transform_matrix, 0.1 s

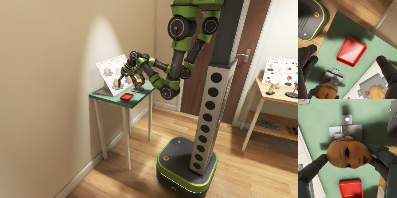R 541 46 871, 0 0 -100, -98 -17 0, 71, tips 0 -45 145, 12 44 147, -12 43 147. L 475 247 925, 0 0 -100, 82 58 0, 113, tips 0 66 146, 12 -64 147, -12 -64 147. Base. Camera -299 1049 1381, 52 -72 -46, -81 -59 1
right matrix: 0.173 -0.985 0.004 0.541 -0.985 -0.173 0.003 0.046 -0.002 -0.004 -1.000 0.871; gripper: 0.071; thumb: 0.000 -0.045 0.145; index: 0.012 0.044 0.147; middle: -0.012 0.043 0.147
left matrix: -0.575 0.818 0.001 0.475 0.818 0.575 0.002 0.247 0.001 0.001 -1.000 0.925; gripper: 0.113; thumb: 0.000 0.066 0.146; index: 0.012 -0.064 0.147; middle: -0.012 -0.064 0.147
base: 0.000 0.000 0.000

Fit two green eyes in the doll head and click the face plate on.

right matrix: 0.164 -0.986 0.003 0.541 -0.986 -0.164 0.003 0.042 -0.002 -0.003 -1.000 0.891; gripper: 0.056; thumb: 0.000 -0.019 0.140; index: 0.012 0.022 0.144; middle: -0.012 0.022 0.144
left matrix: -0.575 0.818 0.000 0.475 0.818 0.575 0.002 0.247 0.001 0.001 -1.000 0.925; gripper: 0.094; thumb: 0.000 0.055 0.145; index: 0.012 -0.053 0.147; middle: -0.012 -0.053 0.147
